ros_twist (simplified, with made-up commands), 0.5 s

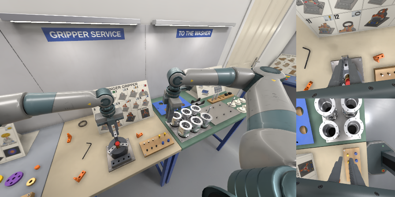R 464 -317 160, 0 0 -100, -97 25 0, 22. L 552 -10 84, 2 0 -100, 1 -100 0, 16. Base. Camera 138 -38 588, 75 -34 -57, -41 -91 0

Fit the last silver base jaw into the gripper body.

right_twist: {linear: {x: -0.001, y: 0.000, z: 0.000}, angular: {x: 0.00, y: 0.00, z: 0.00}}
right_gripper: {position: 0.022}
left_twist: {linear: {x: -0.021, y: 0.001, z: 0.003}, angular: {x: 0.00, y: 0.00, z: 0.00}}
left_gripper: {position: 0.000}
cmd_vel: {linear: {x: 0.000, y: 0.000}, angular: {z: 0.000}}
